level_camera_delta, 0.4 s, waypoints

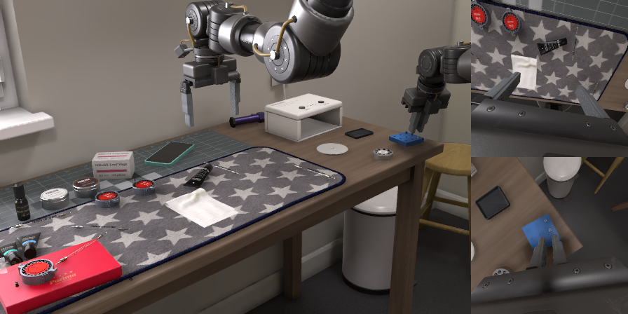R 476 503 1449, -9 94 33, 97 0 26, 13. L -63 364 1182, 0 100 0, 80 0 60, 110. Camera 546, -1 37 93, 100 4 0

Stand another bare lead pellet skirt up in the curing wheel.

R508506506500498500500 L500500500
